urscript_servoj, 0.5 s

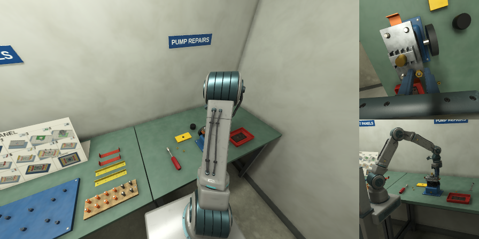R joints 25 31 -16 95 9 55 51, 484 -318 174, -1 0 -100, 100 -9 -1, 21. Torso joints 557. Base. Head -20 41. Camera 2 121 727, 71 -26 -66, -35 -94 0
servoj([0.4422, 0.5379, -0.2714, 1.6600, 0.1593, 0.9676, 0.8911])
rq_move(206)
set_torso([0.557])
set_base([0.000, 0.000, 0.0000])
set_head([-0.3535, 0.7147])

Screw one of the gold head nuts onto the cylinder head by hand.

servoj([0.6398, 0.5245, -0.0029, 1.6585, -0.0011, 0.9609, -0.1825])
set_base([0.000, 0.000, -0.0002])
